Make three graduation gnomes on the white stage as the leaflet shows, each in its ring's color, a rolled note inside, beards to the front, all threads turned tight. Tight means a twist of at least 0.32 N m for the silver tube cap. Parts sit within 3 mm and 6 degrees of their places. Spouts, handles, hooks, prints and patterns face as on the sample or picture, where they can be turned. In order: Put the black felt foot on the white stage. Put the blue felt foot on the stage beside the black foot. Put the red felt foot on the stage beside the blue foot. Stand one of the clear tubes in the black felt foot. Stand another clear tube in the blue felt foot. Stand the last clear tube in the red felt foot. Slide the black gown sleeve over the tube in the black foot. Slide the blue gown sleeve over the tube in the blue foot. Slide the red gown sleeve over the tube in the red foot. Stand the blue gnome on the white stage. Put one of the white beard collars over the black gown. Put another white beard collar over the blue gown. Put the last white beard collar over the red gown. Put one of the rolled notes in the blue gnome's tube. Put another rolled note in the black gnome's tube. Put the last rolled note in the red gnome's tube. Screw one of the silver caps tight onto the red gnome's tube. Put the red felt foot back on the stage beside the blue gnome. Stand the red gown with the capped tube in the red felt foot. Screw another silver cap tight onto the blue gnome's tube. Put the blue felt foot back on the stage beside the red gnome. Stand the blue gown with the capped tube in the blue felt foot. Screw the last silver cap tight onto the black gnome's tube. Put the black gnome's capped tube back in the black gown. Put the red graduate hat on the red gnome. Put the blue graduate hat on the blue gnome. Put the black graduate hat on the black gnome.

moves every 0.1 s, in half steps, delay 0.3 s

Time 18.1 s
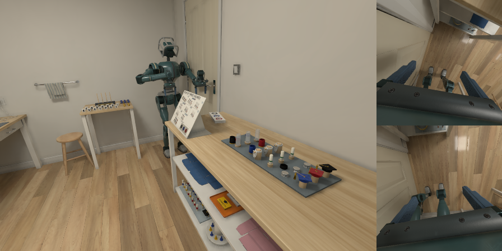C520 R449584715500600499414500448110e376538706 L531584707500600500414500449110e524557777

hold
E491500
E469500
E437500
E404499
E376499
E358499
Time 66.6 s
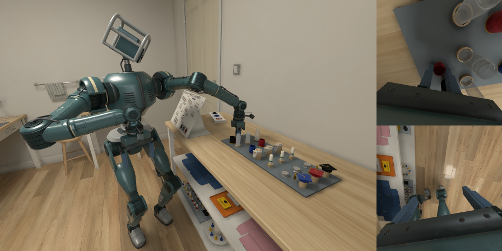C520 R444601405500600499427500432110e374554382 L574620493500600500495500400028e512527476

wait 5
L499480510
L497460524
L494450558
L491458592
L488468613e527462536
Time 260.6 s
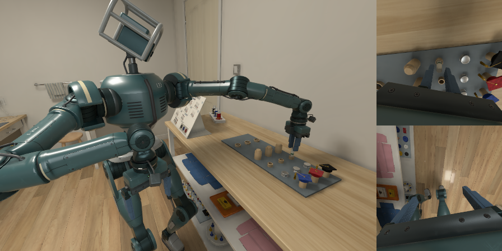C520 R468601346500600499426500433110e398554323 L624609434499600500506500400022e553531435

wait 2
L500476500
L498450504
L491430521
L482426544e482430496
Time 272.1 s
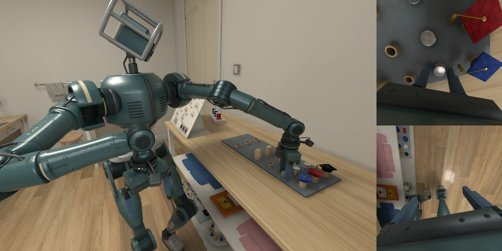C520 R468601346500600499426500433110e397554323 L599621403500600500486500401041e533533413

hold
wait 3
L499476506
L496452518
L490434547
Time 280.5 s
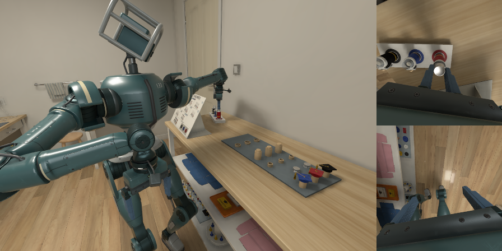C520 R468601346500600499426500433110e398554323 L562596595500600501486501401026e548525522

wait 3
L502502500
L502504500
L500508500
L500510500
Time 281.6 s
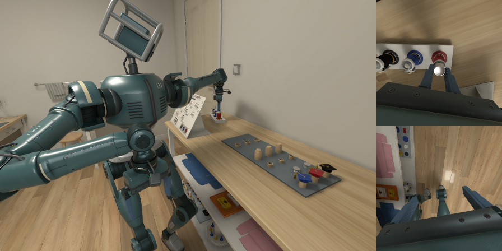C520 R468601346500600499426500433110e398554323 L562599594500600500486500401026e548526523

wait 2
L500504500
L498500500
L498496500
L500492500
L500490500
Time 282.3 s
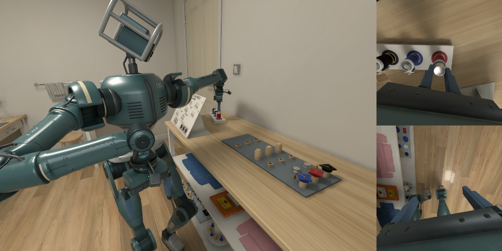C520 R468601346500600499426500433110e398554323 L562599594500600501486501401026e548526523

L500490502
hold
L500498500
hold
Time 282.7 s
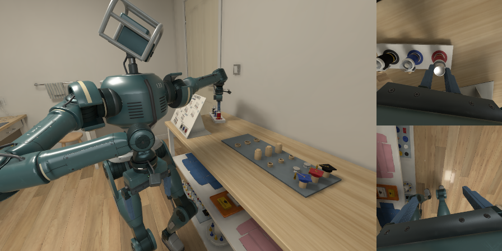C520 R468601346500600499426500433110e398554323 L562598594500600501486501401026e548526523

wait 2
L500472500
L500442500
L502418500
L502414500e499474494
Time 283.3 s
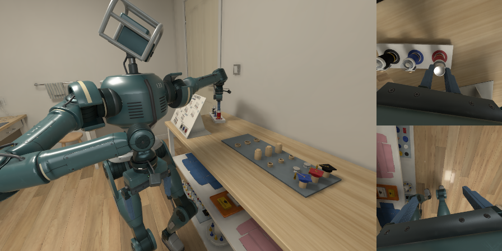C520 R468601346500600499426500433110e398554323 L562597595500600501486501401026e548526523

L505424493500498500500e503476492
L510442481498494500500e505474480
L530458453500486500500
L548468422500478500500
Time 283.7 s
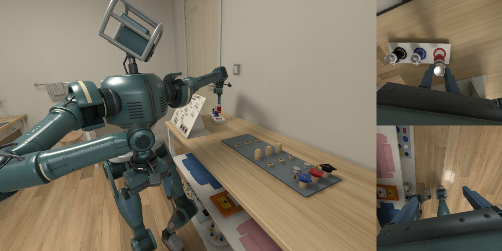C520 R468601346500600499426500433110e398554323 L562582595500600501486501401026e549521521

L561476399500472500500
L565482389500468500500
L565488387498466502500
R504498502500500498460 L563490385498464502500
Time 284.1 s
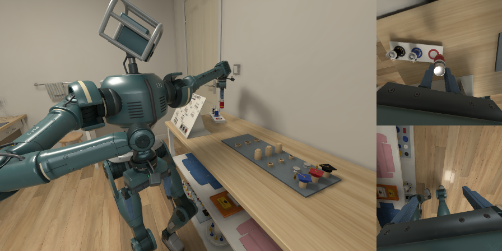C520 R468601346500600499426499433110e398554323 L568572585500600501495501400026e553514511

R521494509499496494460 L563492387498462500500e514490407
R542488517495492489460 L563492387500460498500e508492408
R554484521494490485500 L563494385500458500500e503500410
R559482524492490483500 L561494385498456500500
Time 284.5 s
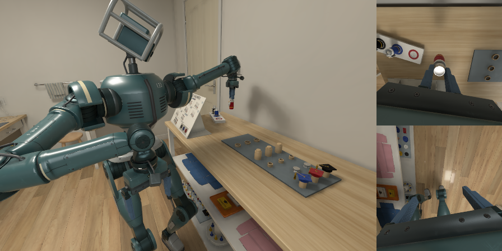C520 R468600346501600499426500433106e398554323 L582569561499600501520501402026e559509490

R563480524492488481500 L559494385498454500500
R565480526492488481500 L557496384500452500500
R567482525492488481500 L555498382500452500500e490514424
R571482525493486479500 L552498380498452500500e487512432
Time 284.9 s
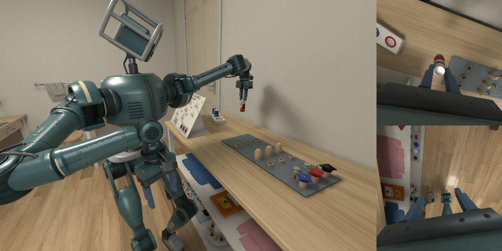C520 R478597350510599495431504428070e405554323 L595568536500600501549501413026e560509470

R573482526493486477500 L548496379498452500500e484514435
R575482526493486477500 L544498379500450500500e482516439
R577480526491484477500 L542498376500450500500e479516443
R577482526491484477500 L536498376500450498500e481516447
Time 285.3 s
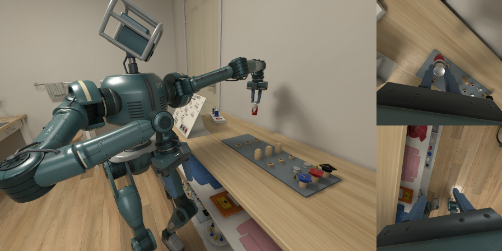C520 R493593356525596491439509421066e416554324 L606567510500600501576501435026e558513454

R579482526491484477500 L530498375500450498500e478514449
R582484525491486475500 L526498372498450500500e476512455
R582484523489486474500 L518498371498452500500e475512457
R582486523489484474500 L513498371500452500500e475514458
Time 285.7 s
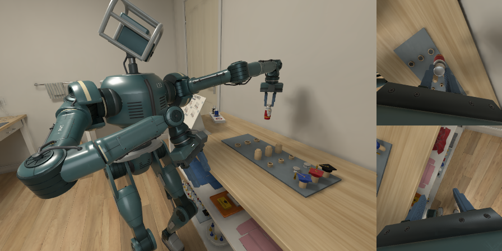C520 R510589361542590489450513414066e426555327 L615567484500600501594501466026e554516441

R582486521491482475500 L507498370500452500500e475510462
R582488521491484475500 L500498371498452500500e474504466
R582490521489484474500 L492498370498454500500
R582492519489484472500 L484498371500456500500
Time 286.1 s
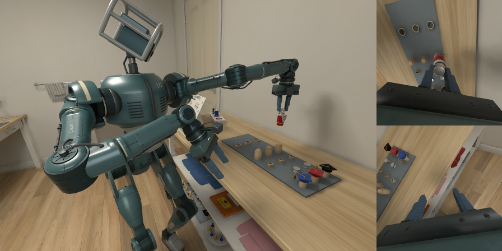C520 R527586366558580488463513408066e435556331 L619566456500600501600500501026e549519432

R581492516491484473500 L476498372500458500500
R579494514491482475500 L470496373500460500500
R577494514491482475500 L461496376500462500500
R577496514491484475500 L453496379500462500500e465496471
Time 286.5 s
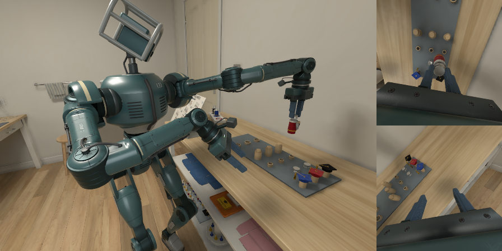C520 R545584370574567491477512403066e443557336 L617566429500600500594500534026e544521424

R575498512491486475500 L445496382498464500500
R573500509491484475500 L440494389498468500500
R572500507491484475500 L440496404500476500500
R570502507491486477500 L444496420500482500500
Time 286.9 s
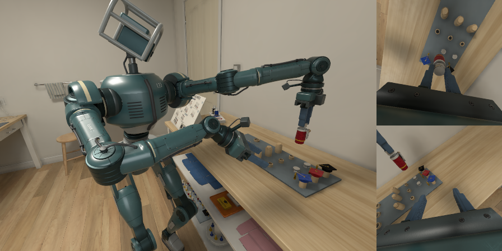C520 R562582373585552497491508401066e449560341 L609566402500600501581500559026e537522418

R566504504494492485500 L457496442
R564508504 L470496464
R560508504 L486498482
R552508503 L495500495
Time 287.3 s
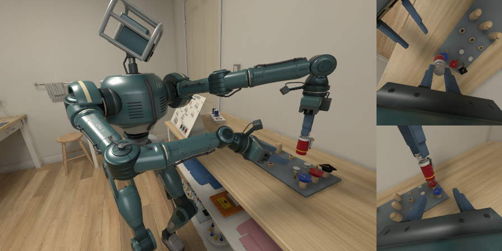C520 R578582375593536504504501400066e456562348 L596565381500600501569499573026e529522412

R540508501
R530504500
R516502498
hold
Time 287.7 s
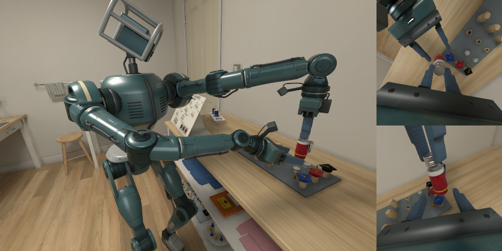C520 R590584376594534505505500400066e466557359 L592564376500600500568500574026e527523411

hold
hold
R501502496500500500484
R503504492500500500476
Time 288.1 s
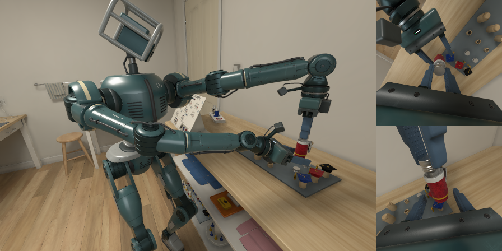C520 R594584376594534504505500400066e470555364 L592564376500600500568500574026e527523410

R503502492
hold
hold
hold
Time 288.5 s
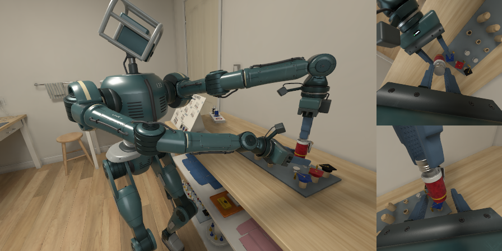C520 R595585375594534504505500400053e470554364 L592564376500600500568500574026e527523410

hold
R500500500500500500483
hold
hold
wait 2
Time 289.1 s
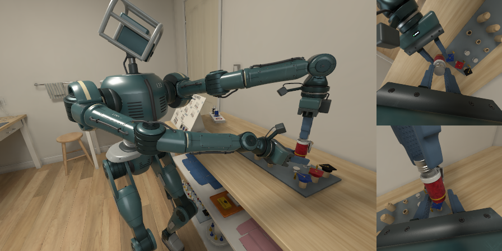C520 R595585375594534504505500400037e470554364 L592564376500600500568500574026e527523410

hold
R500500500500500500492 L500500500502504500500
L500500500502532500500
L500500500500566500500e500494500
L500500500500592500500
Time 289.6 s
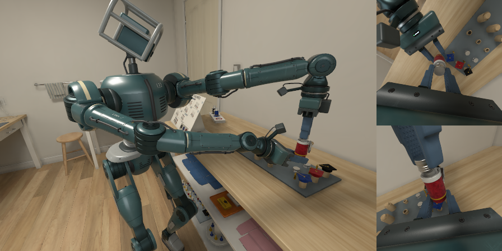C520 R595585375594534504505500400031e470554364 L592564376500600500568500573026e527523410

L500500500500606500500
L500502500500614500500
L500500500500616500500e498496500
L500500500500618500500
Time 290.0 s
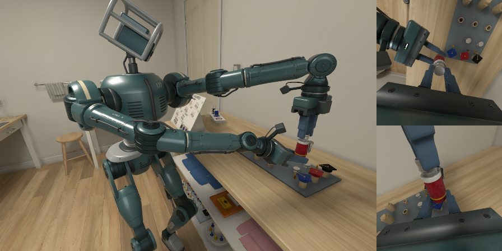C520 R595585375594534504505500400031e470554364 L592564376500600501595500530026e527522411

L500500500500616500500
L502502502500616500500
L502500500498616500500e496494501
L500500500498616500500
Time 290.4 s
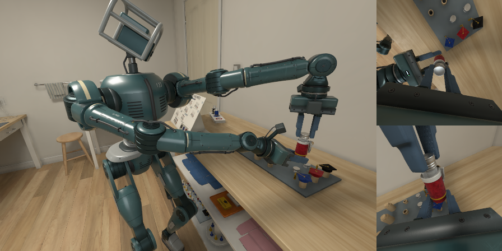C520 R595585375594534504505500400031e470554364 L592564376499600501585501448026e527522411

L500500500498616498500
L500500500498616498500
L502500500500618498500e496494499
L502502500500618500500
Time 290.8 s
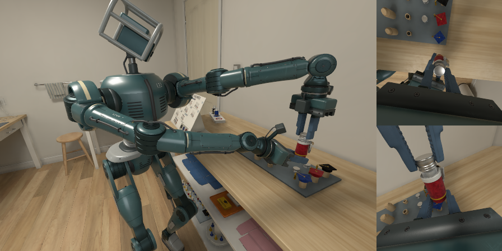C520 R595585375594534504505500400031e470554364 L592565376499600501517501402026e527521411

L502500500500616500500
L500500498498616500500
L500500498498616500500
L500502498498616500500e498494500
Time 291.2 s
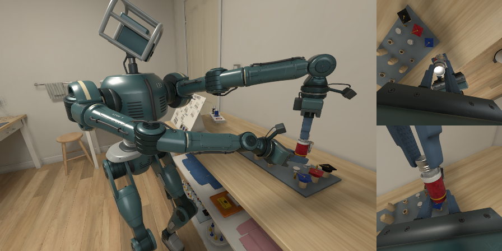C520 R595585375594534504505500400031e470554364 L592565376499600501437500422026e527521411

L500502500498616500500
L500500500498616500500
L500500498500618500500
L500502498500618500500e502496502
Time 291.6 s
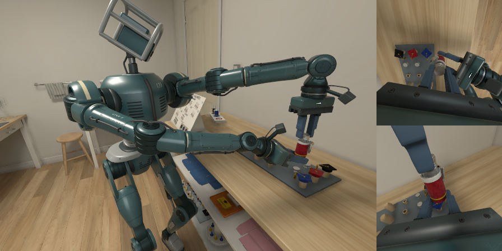C520 R595585374594534504505500400031e470554364 L592565376500600501400500496026e527521411

L500502500498616500500
L500500500498616502500
L500500498500614500500
L500502498500602500500e500494502
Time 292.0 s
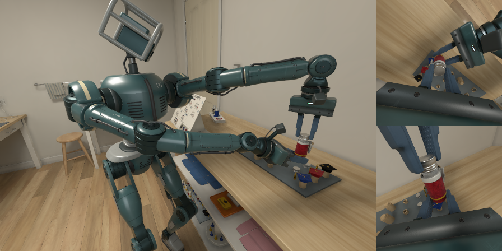C520 R595585375594534504505500400031e470554364 L592565376500600501432499573026e527520411

L500500498500584500500
L500500500500550502500
L500500500498518502500
hold
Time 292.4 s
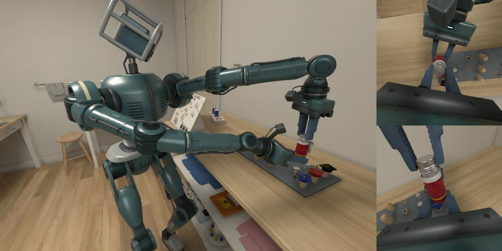C520 R595585375594534504505500400031e470554364 L592565376500600501503499600026e527520411

hold
L500500500500500500500
L500500500
hold
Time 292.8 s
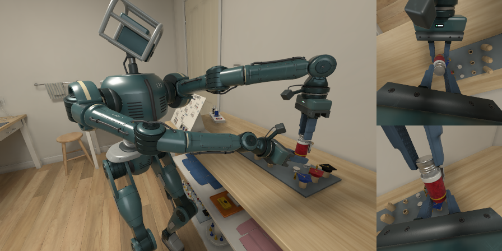C520 R595585375594534504505500400031e470554364 L592565376500600500517500599026e527519411

R500500502
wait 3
L500500500500500500510
L500500500500500500509
hold
hold
L500500500498484500500
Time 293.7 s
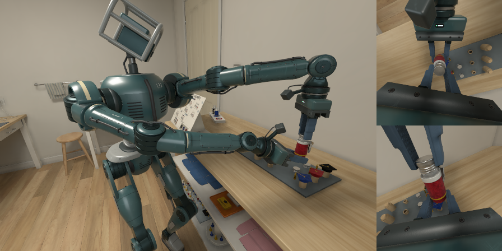C520 R595585375594534504505500400031e470554364 L592565376500600501517499598029e527519411

L498500500500454500500
L498500500500424500500
L500500500500402500500
L500500500500392500500
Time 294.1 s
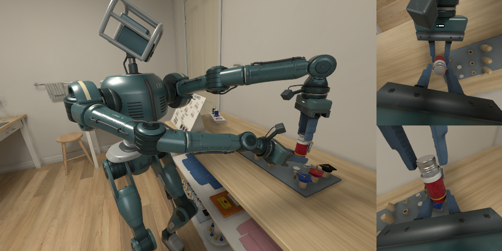C520 R595585375594534504505500400031e470554364 L592565376500600500513500599035e527519411

L500500500502390500500e500498502
L500502500502390500500
L502500500500390500500
L500502500500388500500
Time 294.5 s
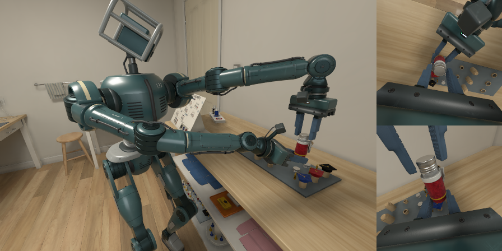C520 R595585375594534504505500400031e470554364 L592565376500600500449500586035e526520411

L500500500500388500500
L500498500500390500500e500498500
L500498500500390500500
L500500500500390500500
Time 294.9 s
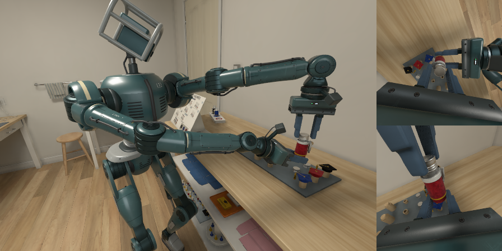C520 R595585375594534504505500400031e470554364 L592565376500600500403500523035e527521411

L500502500502390500500
L500500500500396500500e500498500
L500500500500408500500
L498498500500436500500
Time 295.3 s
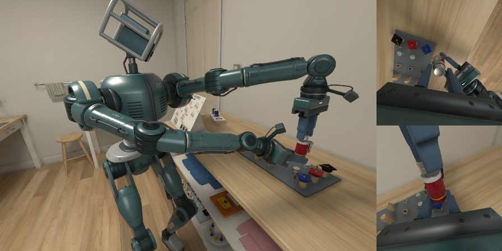C520 R595585375594534504505500400031e470554364 L592565376500600500417500445035e526521410

L500500500500470500500
L500500500500492500481
hold
hold
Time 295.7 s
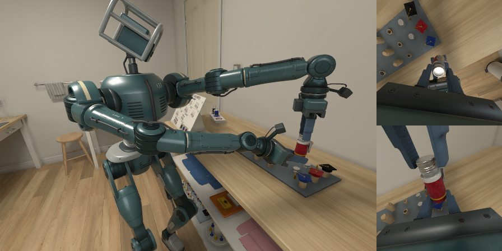C520 R595585375594534504505500400031e470554364 L592565376500600500467500406035e526521410

hold
hold
hold
L500500500500518500500
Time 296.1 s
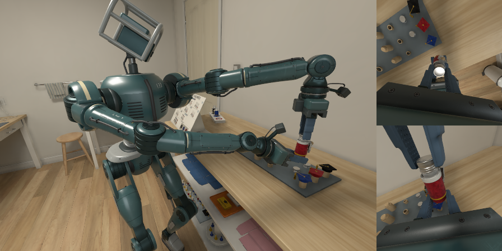C520 R595585375594534504505500400031e470554364 L592565376500600500470500405027e526521410

L500500500500548500500
L500502500500576500500
L500502500500596500500e502494500
L500502500500608500500
L500500500500612500500
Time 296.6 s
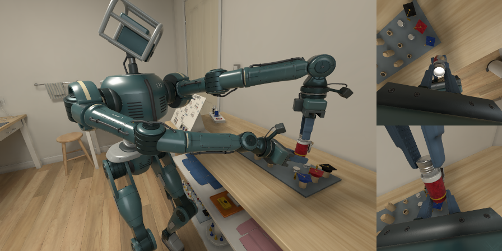C520 R595585375594534504505500400031e470554364 L592565376500600500455500411026e526522410

L502500500500612500500
L502500500500612500500e502496502
L502500500498612498500
L500500500498612498500
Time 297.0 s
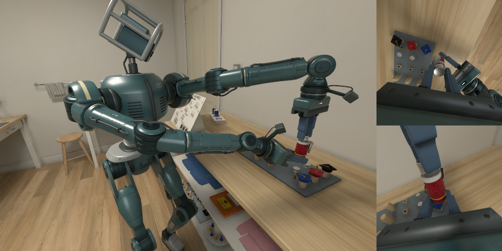C520 R595585375594534504505500400031e470554364 L592565376500600500406500465026e527521411

L500502498498612498500
L502502498500612498500e502494500
L502500500498612500500
L502500500498612500500
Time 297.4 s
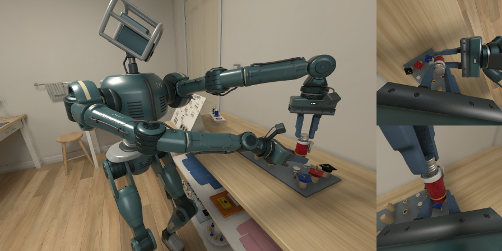C520 R595585375594534504505500400031e470554364 L592565376499600500411499545026e527521411

L500500498498604498500
L501502496498592498500
L500500498498564500500
L500500498498530500500
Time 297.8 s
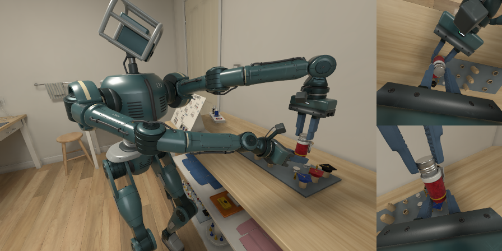C520 R595585375594534504505500400031e470554364 L592565376499600501472499596026e527520411

L500500498
L500500498
hold
hold
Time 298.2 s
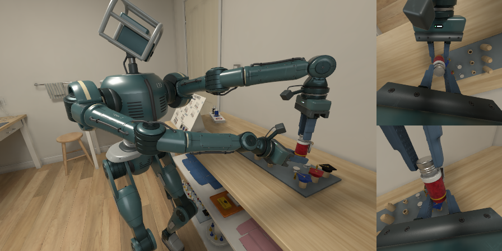C520 R595585375594534504505500400031e470554364 L592565376500600501519499598026e527520411

L500496498
hold
hold
hold
hold
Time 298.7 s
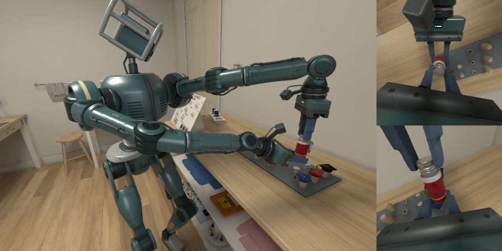C520 R595585375594534504505500400031e470554364 L592565376500600501519499598026e527520411

R500502500500500502527 L500500498
L500502498
hold
R498498498
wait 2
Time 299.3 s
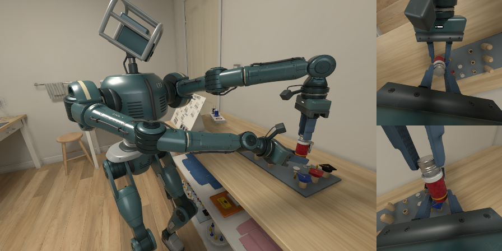C520 R595585375594535504505500400042e470554365 L592565376500600500519500598026e526520411

hold
hold
Le499486504
Le501478506
Le503474508
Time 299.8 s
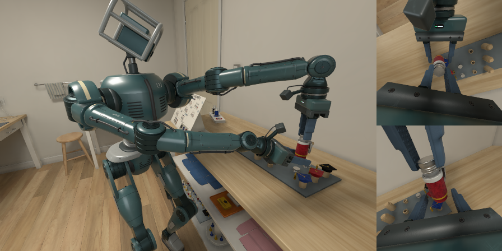C520 R595585375594535504505500400058e470554364 L592565376500600500519500598026e526520411

Le505476509
L500500500e507476509
Le507476511
Le508476513
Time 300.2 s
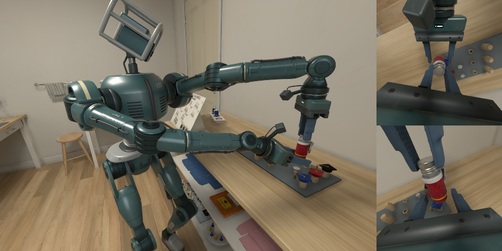C520 R595585375594535504505500400058e470554364 L592565376500600500519500598026e527517412

Le506478513
Le508480513
Le512480516
hold
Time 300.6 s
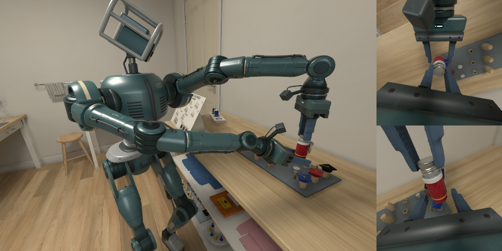C520 R595585375594535504505500400058e470554364 L592565376500600500519500598026e528511414

hold
hold
hold
Le507490509
